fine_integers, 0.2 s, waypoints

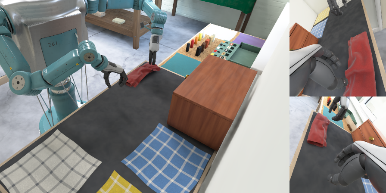R 528 40 97, 0 0 -100, 37 93 0, 36, tips 15 22 125, 21 72 125, 4 72 125. L 488 341 87, -9 6 -99, -66 75 11, 36, tips 15 -21 124, 21 -72 125, 4 -72 126. Base. Camera 1104 -426 687, -48 57 -67, 73 68 6
52759,4018,9663,-5906,-30848,21,3553,1495,2163,12474,2110,7215,12538,381,7218,12507,48766,34138,8743,10876,-28807,-1402,3594,1520,-2124,12417,2121,-7186,12519,434,-7250,12565,0,0,0

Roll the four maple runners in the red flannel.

52492,8015,9474,-4132,-31143,-36,3600,1476,2133,12477,2107,7263,12566,383,7225,12503,49144,35072,8740,8926,-29802,-1083,3604,1533,-2117,12419,2118,-7193,12516,437,-7256,12562,12,1,0
